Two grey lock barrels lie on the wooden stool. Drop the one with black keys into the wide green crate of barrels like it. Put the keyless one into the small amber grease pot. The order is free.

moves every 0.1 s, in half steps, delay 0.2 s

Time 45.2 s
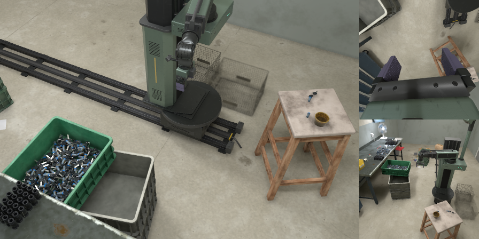C549 R512805570500600500543500590094e517756594

hold
R500504500
R500512500e500512500
R500524500e500524500
R500536500e500536500
R500546500e500542500
R500556500e500544500
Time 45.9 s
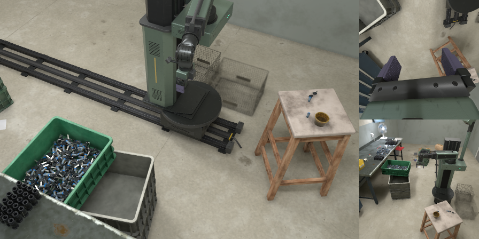C549 R512810570500600500543500590094e517761595

R500558500e500542500
R500556500e500542500
R500558500e500542500
R500556500e500542500
R500558500e500542500
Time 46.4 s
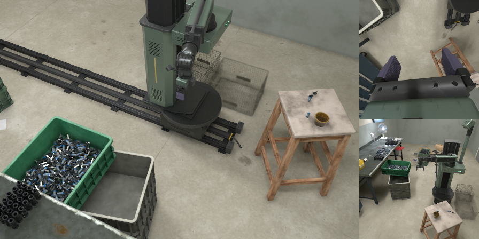C549 R512822570500600500543500590094e517774595

R500556500e500542500
R500556500e500542500
R500556500e500542500
R500556500e500542500
R500556500e500542500
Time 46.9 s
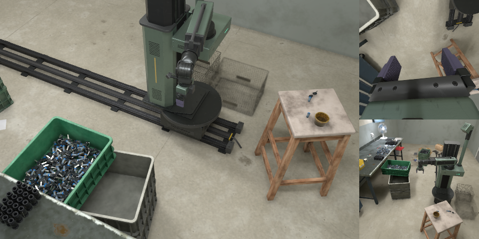C549 R512835570500600500543500590094e517786595

R500554500e500542500
R500550500e500542500
R500538500e500538500
R500522500e500522500
hold
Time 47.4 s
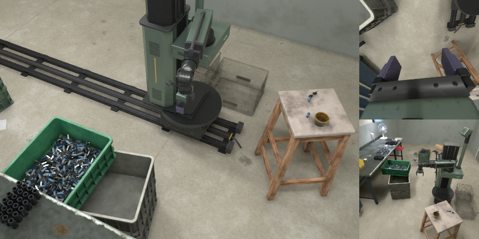C549 R512847570500600500543500590094e517798595

R500500500
hold
hold
R523500499500494500460
R549500500500486500460
R576500502500480500460
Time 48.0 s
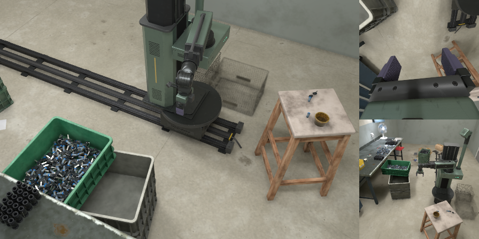C549 R514848570500600500542500591094e519799595

R593500502500476500500
R608500502500470500460
R617500501499468498460
R619500502499468498466
R619500502501468497500
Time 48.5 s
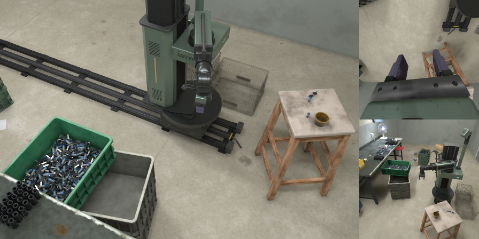C549 R541848570499600500518500598054e540799595

R619500502501468497500
R621500501499468498500
R621500501499468498500
R619500502501468497500
R619500502501468497500
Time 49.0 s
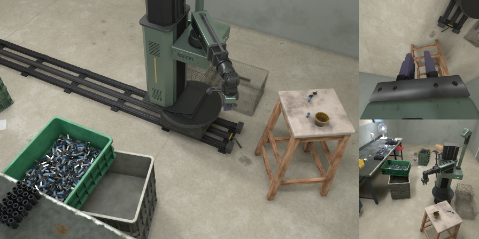C549 R574848571499600500487500599025e566799595

R621500501499468498500
R621500501500468500500
R620500500502468499500
R620500500501468497500
R621500501499466498500
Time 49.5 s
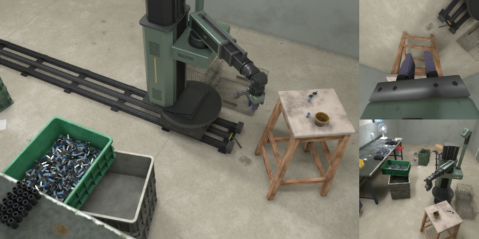C549 R607848571499600500458499591025e594799592

R621500501499466498500
R621500501501468497500
R621500501501468497500
R620500500500468500500
R620500500500468500500
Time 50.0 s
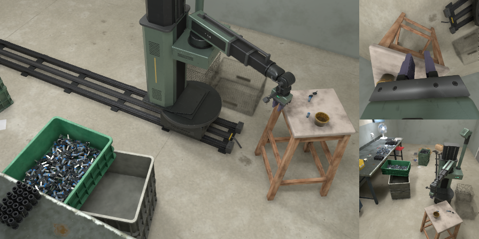C549 R640848572500600500432500573025e624799590

R618500500499468498500
R608500500499472498500
R592500500501476497500
R571500500501482497500
R549500500500486500500
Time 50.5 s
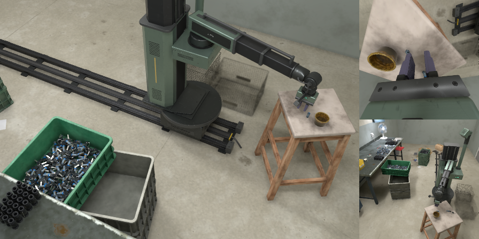C549 R671848572500600500414500551025e652799588

R523500499
R506500500
hold
hold
R500504500
R500518500e500518500
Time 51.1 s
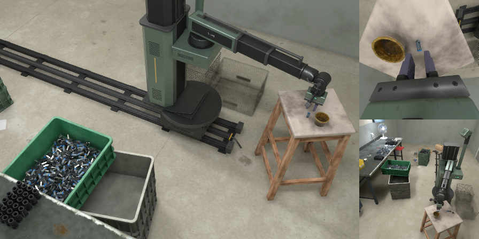C549 R677848572500600500411500546025e658799587

R500534500e500534500
R500548500e500542500
R500552500e500544500
R500552500e500542500
R500544500e500542500
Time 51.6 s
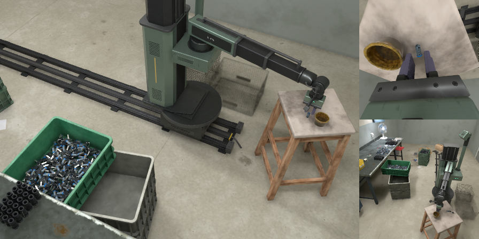C549 R677857572500600500411500546025e658808587

R500530500e500530500
hold
hold
hold
hold
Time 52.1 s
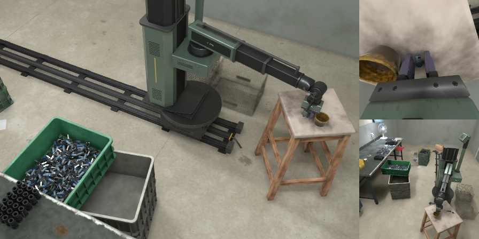C549 R677863572500600500411500546025e658814587

R500500500500500500475
hold
hold
hold
hold
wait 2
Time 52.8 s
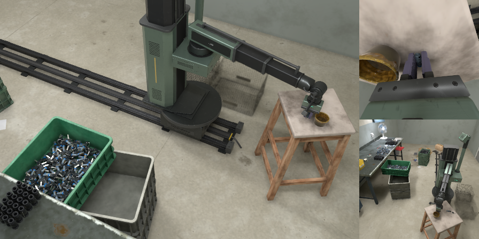C549 R677863572500600500411500546014e658814587

hold
R500496500
R500484500e500484500
R500468500e500468500
R500454500e500460500
R500448500e500456500
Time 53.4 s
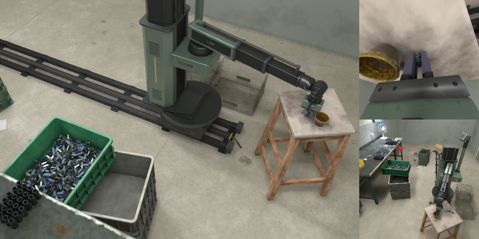C549 R677859572500600500411500546014e658811587

R500448500e500456500
R500454500e500458500
R500468500e500468500
hold
hold
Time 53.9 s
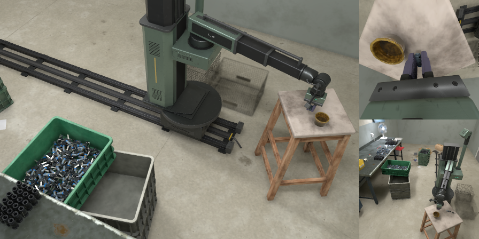C549 R677848572500600500411500546014e658799587

hold
hold
R527500476
R552500453
R562502445
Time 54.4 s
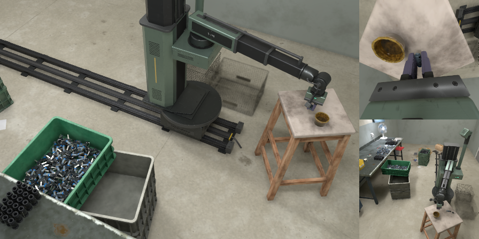C549 R679848570500600500411500546014e660799585

R556500452
R533500470
R511500489
R500498500
hold
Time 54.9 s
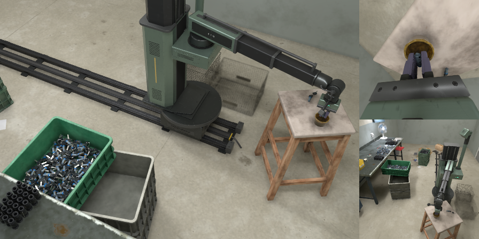C549 R691848560500600500411500546014e671799575

hold
hold
R500506500
R500518500e500518500
R500534500e500532500
R500542500e500542500
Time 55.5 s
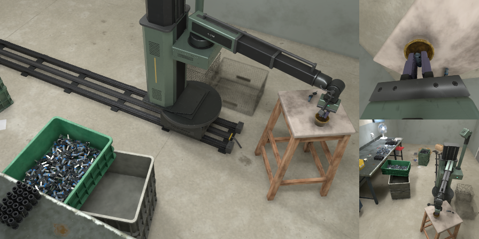C549 R691849560500600500411500546014e671801575

R500538500e500538500
R500524500e500524500
hold
hold
hold
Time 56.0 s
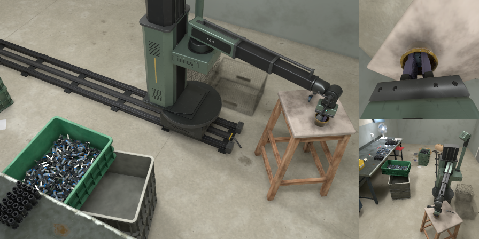C549 R691857560500600500411500546014e671809575

hold
R500500500500500500510
R500500500500500500506
hold
hold
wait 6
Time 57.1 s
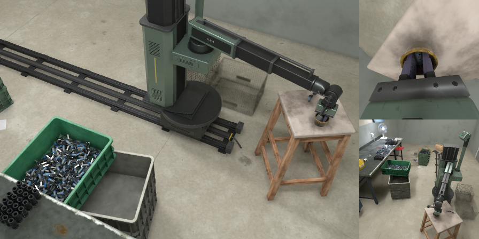C549 R691857560500600500411500546020e671808575

hold
R500492500e500492500
R500476500e500476500
R500462500e500462500
R500458500e500458500
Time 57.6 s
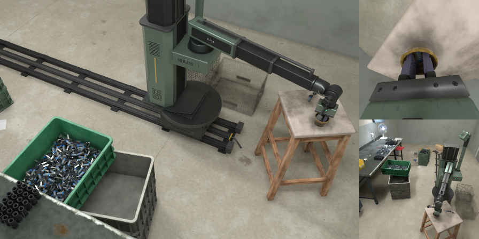C549 R691856560500600500411500546020e671806575

R500466500e500466500
R500482500e500482500
hold
hold
hold
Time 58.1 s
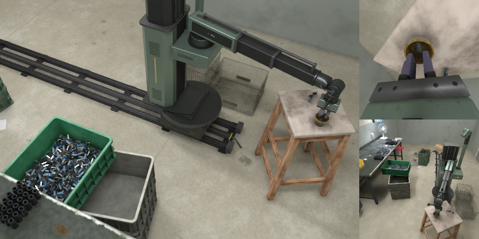C549 R691848560500600500411500546020e671799575

hold
R497500529500498500522
R491500564
R487498591
R485500607500498500500
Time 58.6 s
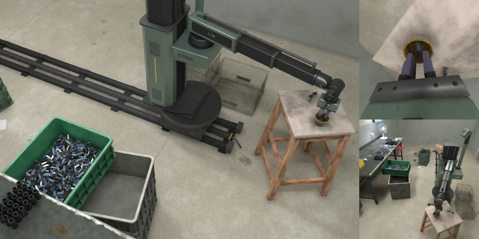C549 R690848564500600500411500545020e670799582

R484500616500496500500
R484500612
R487500591502498499500
R491500564
R495500532
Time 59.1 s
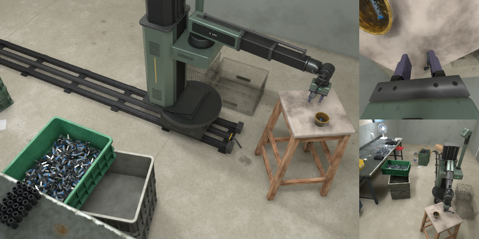C549 R686848594500600499410500544042e664799609

R499500509
hold
hold
hold
R500510500e500510500
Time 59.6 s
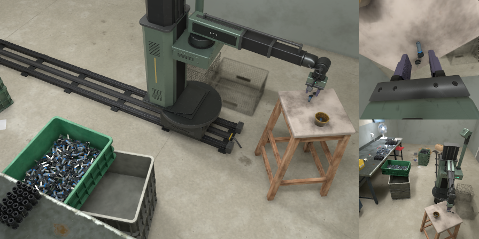C549 R685848600500600500410500543042e663799612

R500526500e500526500
R500542500e500538500
R500550500e500544500
R500552500e500544500
R500548500e500542500
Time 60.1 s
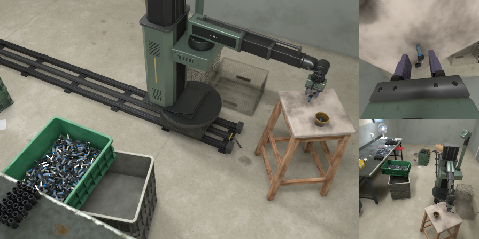C549 R685854600500600500410500543042e663807612

R500538500e500538500
R500520500e500520500
hold
hold
hold
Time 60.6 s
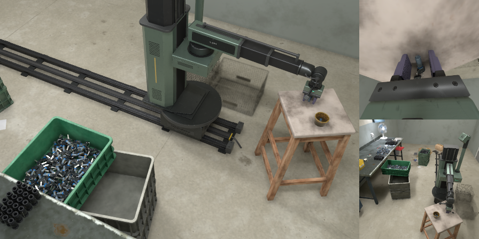C549 R685863600500600500410500543042e663814612

hold
R500500500500500500460
R500500500500500500460
R500500500500500500460
R500500500500500500468
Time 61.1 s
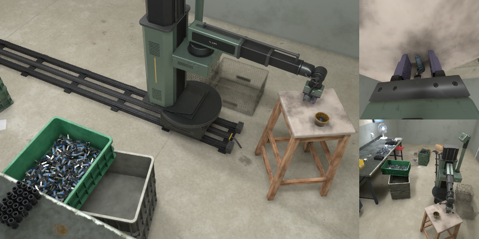C549 R685863600500600500410500543040e663814612

hold
hold
hold
hold
hold
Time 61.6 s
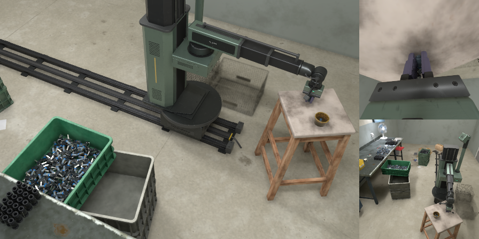C549 R685863600500600500410500543013e663814612

hold
R500496500
R500484500e500484500
R500468500e500468500
R500454500e500460500
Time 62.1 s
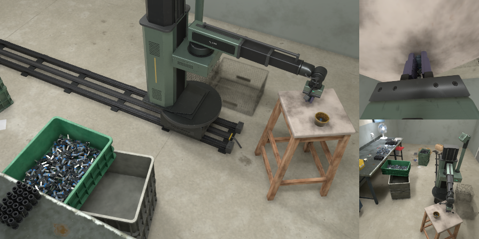C549 R685862600500600500410500543013e663813612

R500448500e500456500
R500448500e500456500
R500454500e500458500
R500468500e500468500
hold
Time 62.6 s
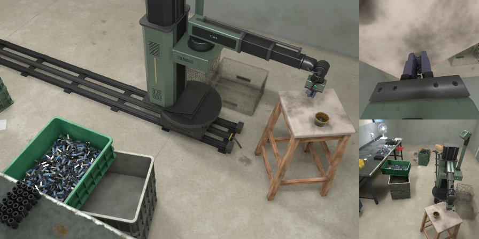C549 R685851600500600500410500543013e663801612

hold
hold
R500500500
hold
R490500497
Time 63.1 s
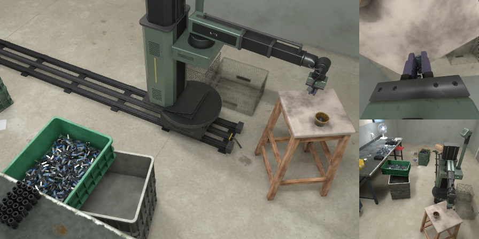C549 R685848600500600500410500543013e663799612

R469500493500502500500
R443498486500506500500
R416498479499510498500
R398500476497512499500
R386500472498512501500
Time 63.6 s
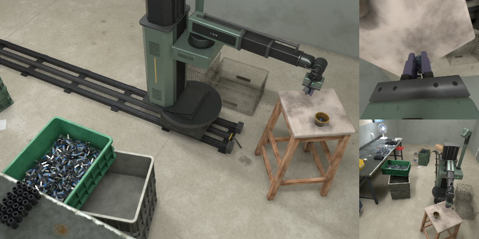C549 R676848598501600500411500546013e652799611

R379502471500512500500
R377500472500512500500
R379500471498514501500
R379500471498514501500
R379500471498512501500
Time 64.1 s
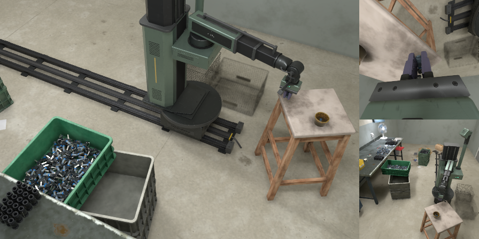C549 R643848590502600499417502556013e621799607

R378500469498512501500
R376500470498514501500
R376500470496514501500
R378500469496512501500
R378500469498512501500
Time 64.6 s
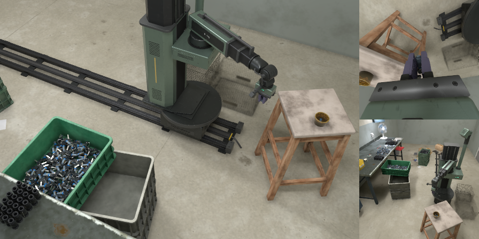C549 R609848582503600498425503567013e590799604

R378500469498514501500
R376500470496514501500
R376500470497512503500
R376500470499512503500
R377500467499514503500
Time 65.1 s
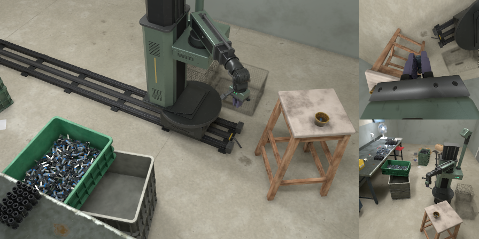C549 R575848574503600495434505575013e563799600

R377500467497514503500
R375500468497514503500
R376500470497514503500
R375500468497512503500
R375500468499512503500
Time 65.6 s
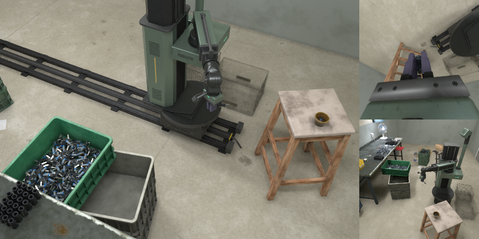C549 R540848566501600493445506583013e537799594

R375500468499514503500
R375500468500514504500
R375500468500514504500
R375500468497512503500
R375500468497512503500
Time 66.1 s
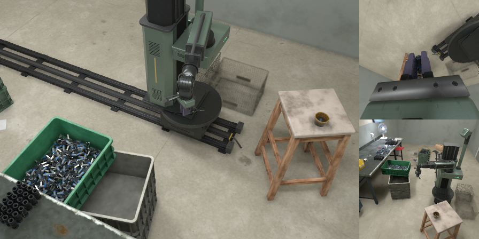C549 R506848558499600492455506589013e510799585

R375500468499514503500
R373500469499514503500
R373500469499514503500
R375500468499512503500
R375500468499512503500
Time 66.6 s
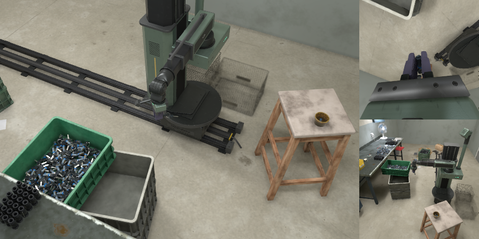C549 R472847550497600491467508594013e481799576

R373500469499514503500
R375500468499514503500
R375500468499512503500
R373500467499512503500
R375500466499514503500
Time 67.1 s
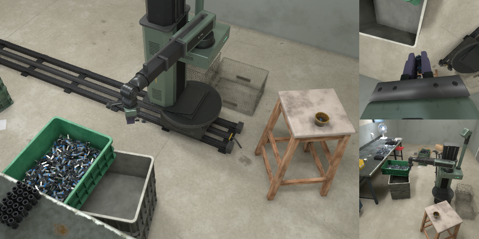C549 R437847543494599490479508597013e451799567

R375498468499514503500
R375498468497514503500
R375500468497514503500
R380500468498512501500
R392500472498510501500
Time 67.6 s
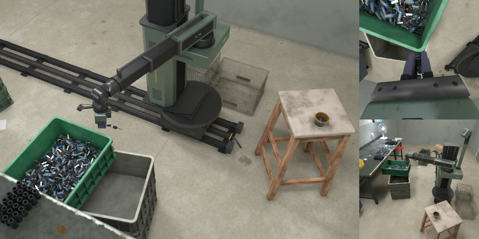C549 R403847534491599490491509599013e420799557

R409500478499510503500
R435500483
R459500488500504500500
R481498495
hold
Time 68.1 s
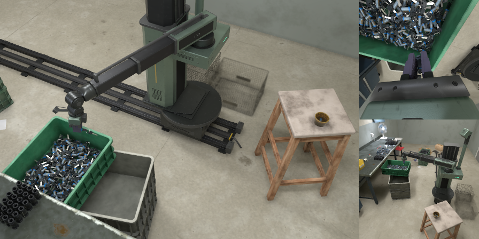C549 R378847529490599490499510600013e400799551

hold
hold
R499502498
R499512498e500512500
R500524500e503524501
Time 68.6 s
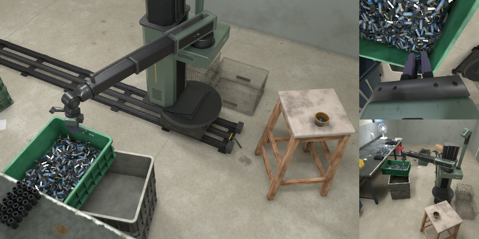C549 R377847528490599490500510600013e400799551

R502536499e503534501
R500548500e500540500
R500558500e499544498
R500556500e500542500
R500554500e501542502
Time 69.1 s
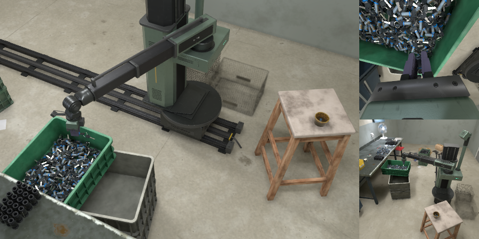C549 R377856528490599490500510600013e399809550

R500554500e501542502
R500556500e501542502
R500554500e501542502
R500556500e501542502
R500554500e501542502
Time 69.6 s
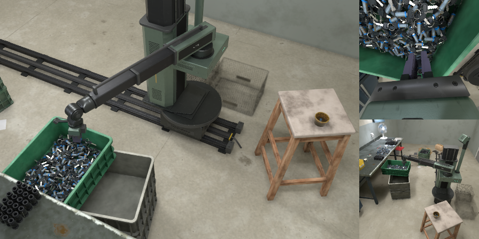C549 R377868528490599491500510600013e399821550

R500554500e501542502
R500548500e503542501
R500534500e503536503
R500516500e503518503
hold
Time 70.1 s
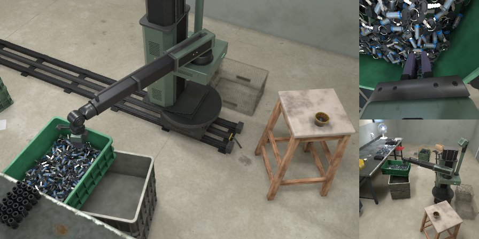C549 R377881528490599490500510600013e400833551

hold
R500500500500500500540
R500500500500500500540
R500500500500500500540
R500500500500500500540
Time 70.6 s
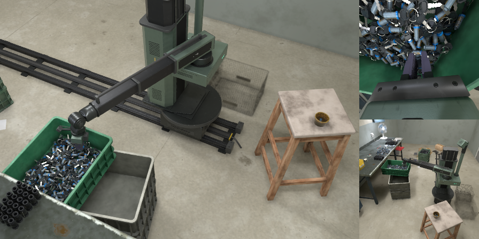C549 R377882528490599490500510600013e400833551

R500500500500500500534
hold
hold
hold
hold
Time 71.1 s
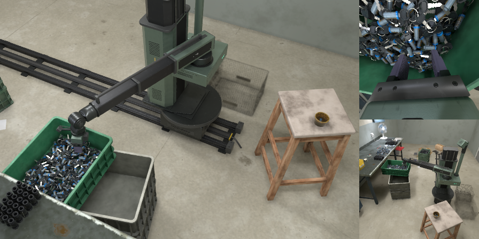C549 R377882528490599490500510600053e400833551

hold
hold
hold
R500498500
R500488500e503490501
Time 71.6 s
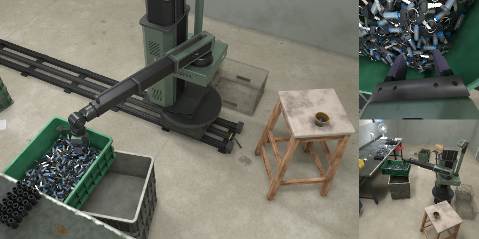C549 R377882528490599490500510600061e400833551

R500474500e503474501
R500460500e503462501
R500448500e503456503
R500444500e503456503
R500444500e503458503
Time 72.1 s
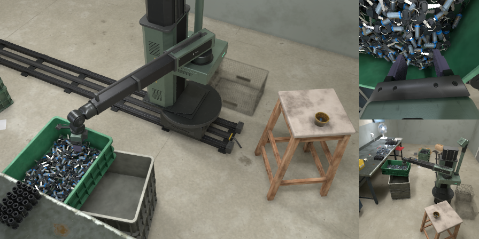C549 R377875528490599490500510599061e400826551

R500446500e503458501
R500444500e503458501
R500444500e503458501
R500444500e503458501
R500452500e500458500
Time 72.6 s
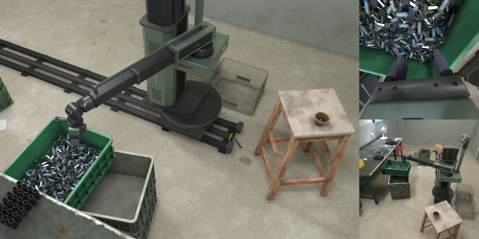C549 R377862528489599490500510599061e400813551

R500466500e500466500
R500486500500500500500
hold
hold
hold
